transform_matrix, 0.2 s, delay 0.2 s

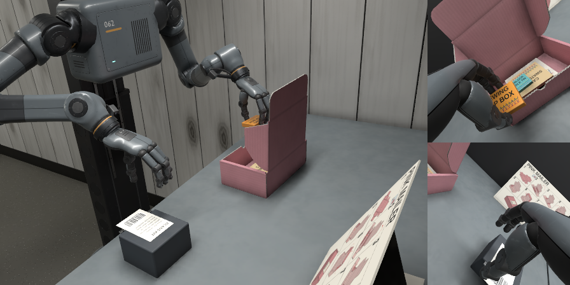R 483 -290 157, 15 5 -99, 94 30 15, 78, tips 17 -1 124, 28 94 125, 6 94 125, -17 94 121. L 473 173 135, 9 -8 -99, -99 6 -9, 47, tips 17 -16 124, 26 -79 125, 6 -80 124, -15 -79 121. Base. Camera 1158 -808 627, -60 68 -43, 77 63 -8
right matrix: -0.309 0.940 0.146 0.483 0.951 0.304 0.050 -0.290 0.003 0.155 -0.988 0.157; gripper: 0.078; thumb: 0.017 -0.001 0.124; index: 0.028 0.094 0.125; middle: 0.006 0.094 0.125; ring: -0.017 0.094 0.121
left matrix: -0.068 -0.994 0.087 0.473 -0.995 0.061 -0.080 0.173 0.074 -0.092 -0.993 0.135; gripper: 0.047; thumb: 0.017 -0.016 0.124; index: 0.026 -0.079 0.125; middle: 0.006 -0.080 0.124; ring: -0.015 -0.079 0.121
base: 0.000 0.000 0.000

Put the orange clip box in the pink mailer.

right matrix: -0.309 0.940 0.146 0.483 0.951 0.304 0.051 -0.290 0.004 0.155 -0.988 0.157; gripper: 0.079
left matrix: -0.010 -0.992 0.123 0.493 -0.997 0.000 -0.080 0.083 0.080 -0.123 -0.989 0.138; gripper: 0.032; thumb: 0.017 -0.032 0.121; index: 0.026 -0.070 0.124; middle: 0.006 -0.077 0.124; ring: -0.015 -0.075 0.120
